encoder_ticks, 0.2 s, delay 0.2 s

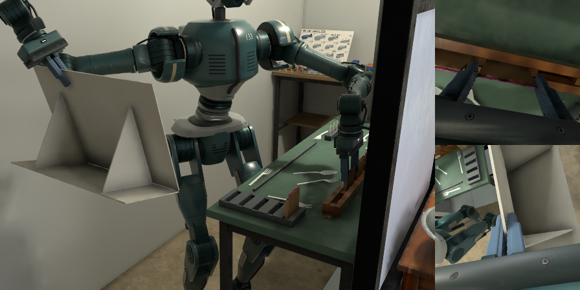R joints 118 107 -76 87 -64 115 -30, 259 -557 392, 37 46 -81, 48 -84 -26, 3. L joints 67 37 -77 88 67 -87 80, 513 189 79, 7 4 -100, 49 -87 0, 79. Torso joints 408. Base. Camera 1429 -716 623, -84 42 -34, 45 89 -1
3388,3270,1186,3036,1320,3357,1711,3,2808,2463,1167,3055,2808,1056,2958,79,408,0,0,2048

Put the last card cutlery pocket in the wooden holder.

3389,3271,1186,3036,1323,3355,1710,0,2821,2469,1176,3069,2819,1036,2961,79,408,0,0,2048
